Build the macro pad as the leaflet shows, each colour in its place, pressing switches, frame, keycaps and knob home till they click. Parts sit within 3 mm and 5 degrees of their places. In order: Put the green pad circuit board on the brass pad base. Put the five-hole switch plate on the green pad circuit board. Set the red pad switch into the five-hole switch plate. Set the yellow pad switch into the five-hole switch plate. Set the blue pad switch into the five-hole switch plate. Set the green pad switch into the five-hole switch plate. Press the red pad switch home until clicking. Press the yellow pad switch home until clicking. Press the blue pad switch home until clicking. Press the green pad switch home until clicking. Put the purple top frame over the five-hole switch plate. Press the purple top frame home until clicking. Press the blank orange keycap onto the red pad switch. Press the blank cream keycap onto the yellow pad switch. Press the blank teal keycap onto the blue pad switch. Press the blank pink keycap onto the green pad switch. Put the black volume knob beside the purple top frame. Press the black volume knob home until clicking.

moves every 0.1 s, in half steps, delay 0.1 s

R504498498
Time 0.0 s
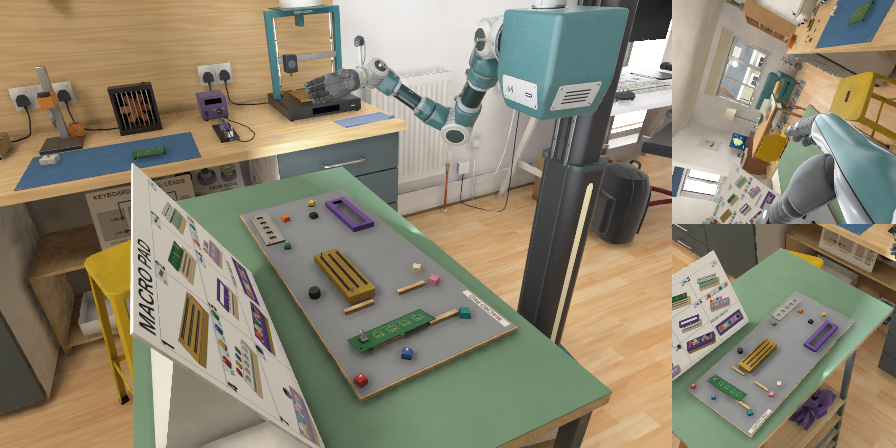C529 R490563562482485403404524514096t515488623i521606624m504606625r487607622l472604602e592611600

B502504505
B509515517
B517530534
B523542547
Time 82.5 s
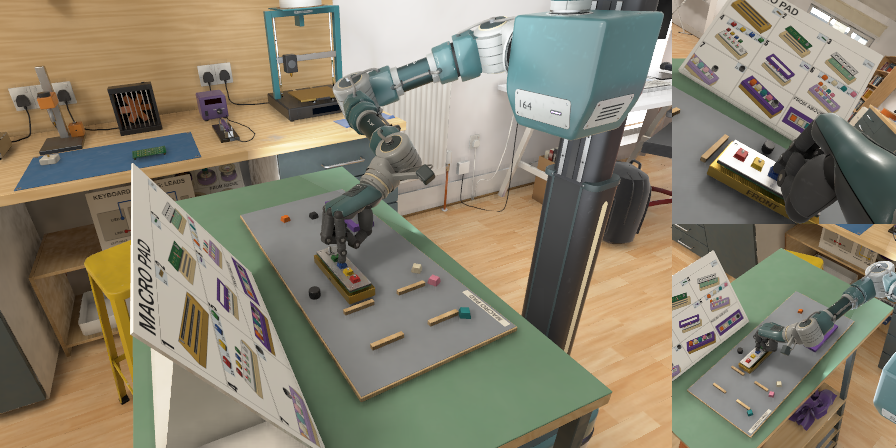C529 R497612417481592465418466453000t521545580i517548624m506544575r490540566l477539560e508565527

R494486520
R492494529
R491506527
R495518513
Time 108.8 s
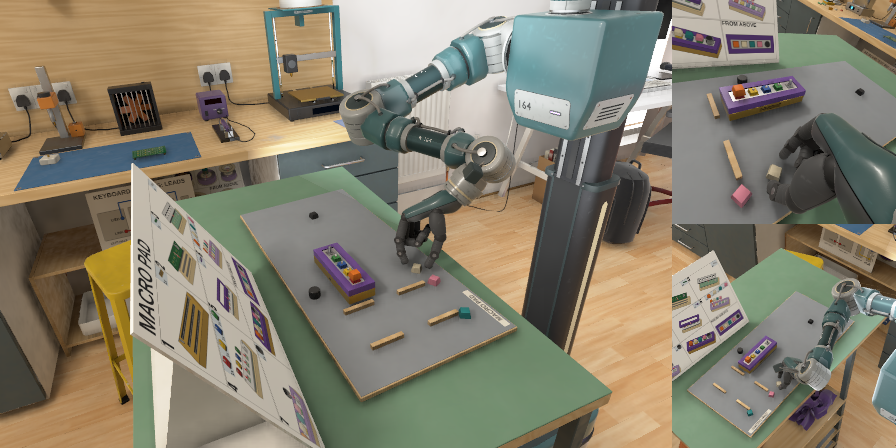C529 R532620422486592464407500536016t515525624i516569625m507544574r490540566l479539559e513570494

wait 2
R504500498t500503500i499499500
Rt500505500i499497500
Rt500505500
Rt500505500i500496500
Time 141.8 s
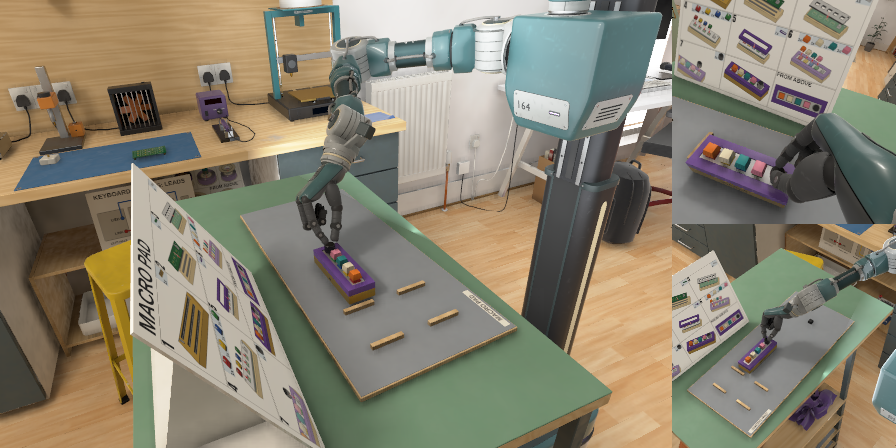C529 R491608429521589459411500455000t515538624i516555625m506543574r490540566l479539560e507546541

Rt500503501i500498501r500500501l500500501
R502502499i500498500l500500501
R502512499t500504499i500495499m500499500
R504522500t501510496i502490496m500500497r500500498l500500498
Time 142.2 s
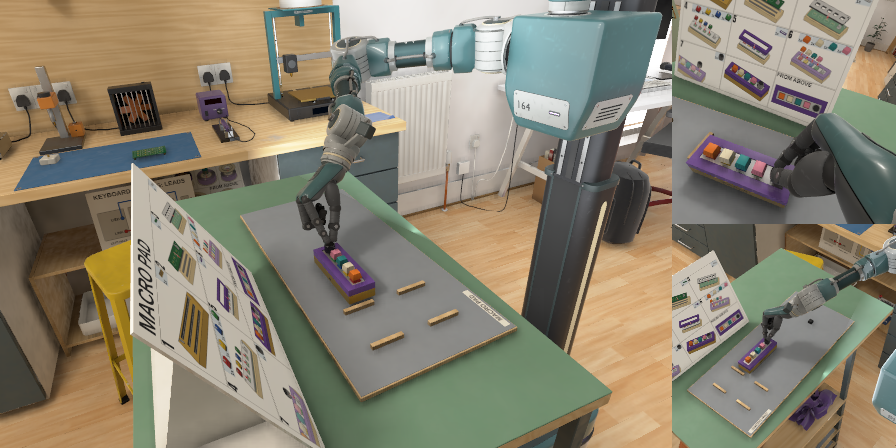C529 R491608429521589459411500455000t515540625i516553626m506544575r490540566l479539560e507547541

R504526500t500508497i501492498m500500497r500500497l501500497
R504532500t501511496i502490497m500500497
R504532500t501512496i502489496m500500497r500500497l501500497
Rt501514495i502489496m500500497r500500497
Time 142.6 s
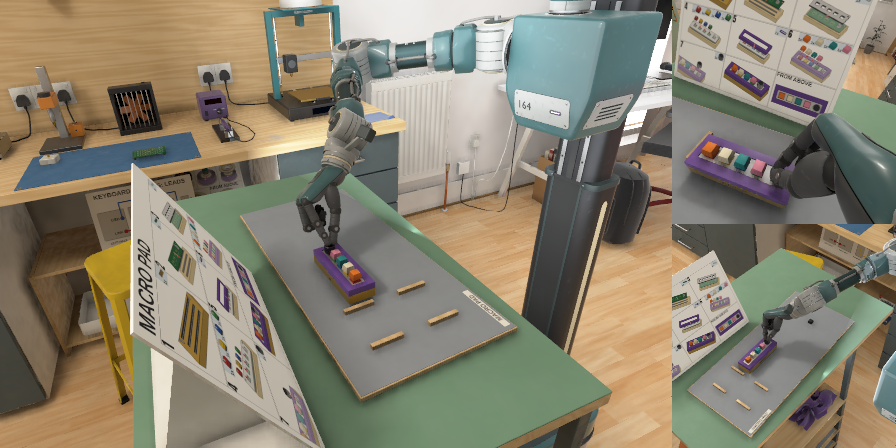C529 R491609429520588458411498455000t516539625i518550625m506544571r490540563l479539557e508548541

Rt500515495i501489496m500500497l500500498
Rt500516494i501488495m500500497r500500497l500500498
R506526499i501489495
R506514499t500511496i500494497m500500501r499500500l501500500
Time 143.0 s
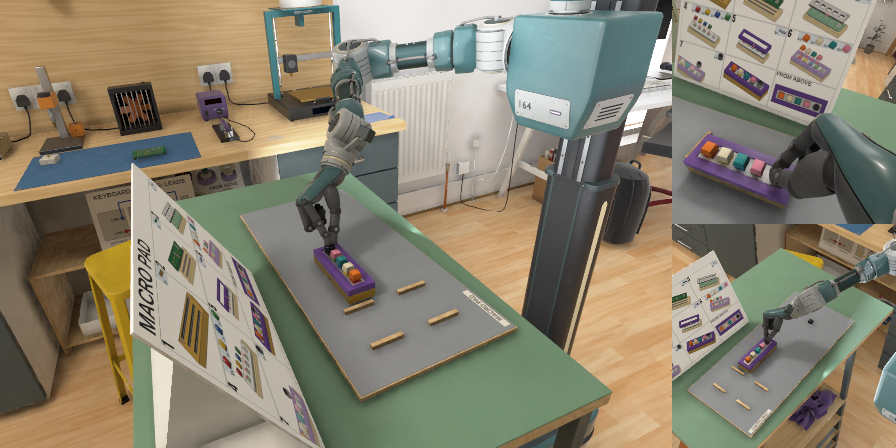C529 R490609429520588457411498455000t516538625i518549625m506544567r491540560l479539554e508548541

R506498499t499507498i499499499m500500505r499500504l500500503
R506482499t499497499i498508500m500500506r500500504
R509464505t500489499i498515500m500500505l500499503
R518442523t500484500i498519500r500500502l500500502e508466530
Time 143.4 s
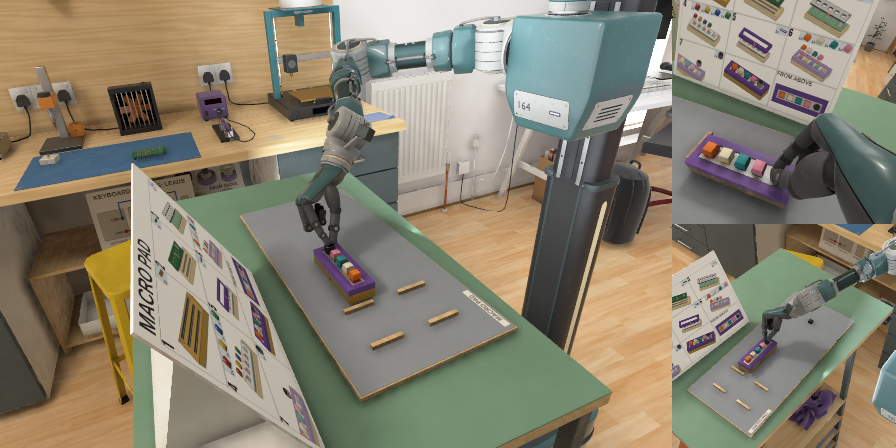C529 R491607428521589459411500455000t515538624i516554625m506544572r490540563l479539557e507546542

R530432539i499513500r500500502l500500502e515460549
R536432551m500500501e521462557
R536438551r500500502l500500501
R529452542
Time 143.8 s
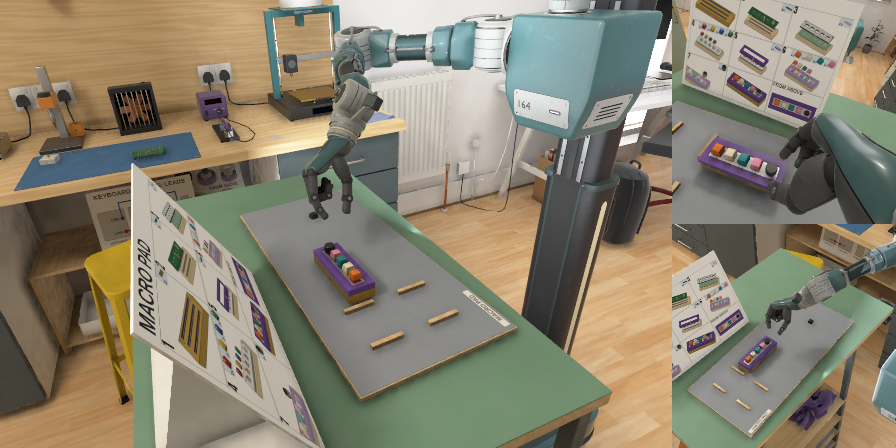C529 R496594437520589459411500455018t515524624i515570625m506544574r490540565l478539559e512539553

R520468528r500501501
R511486513
R505494502
hold
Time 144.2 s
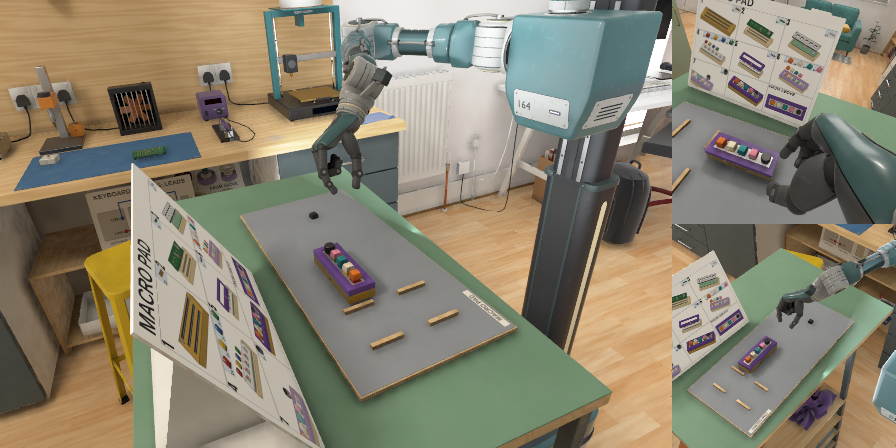C529 R499588443521589459411500455018t515523624i515570625m506544575r490540566l478539559e514537557

hold
hold
hold
hold
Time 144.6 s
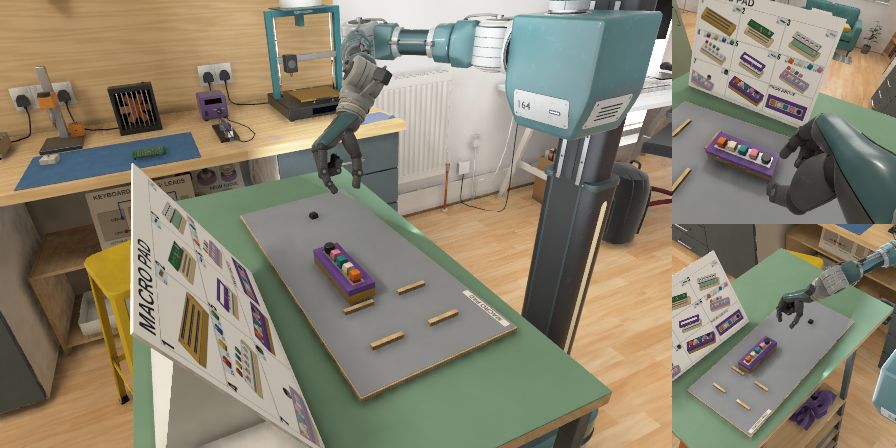C529 R499588443521589459411500455018t515523624i515570625m506544575r490540566l478539559e514537557

hold
hold
hold
hold
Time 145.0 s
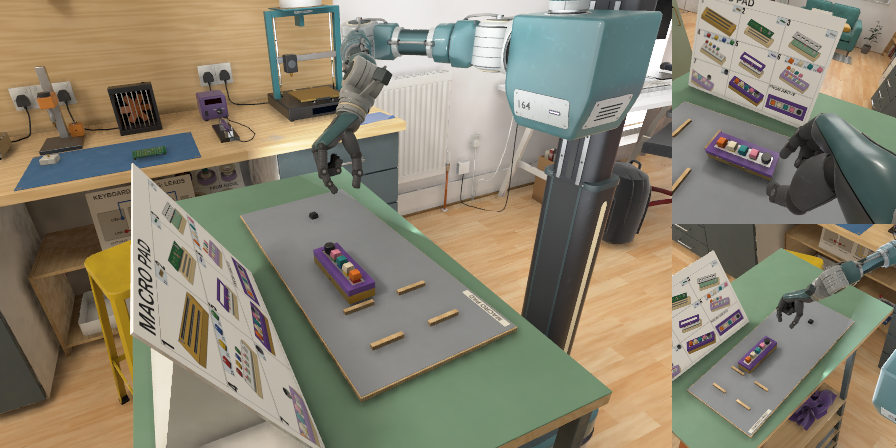C529 R499588443521589459411500455018t515523624i515570625m506544575r490540566l478539559e514537557

done
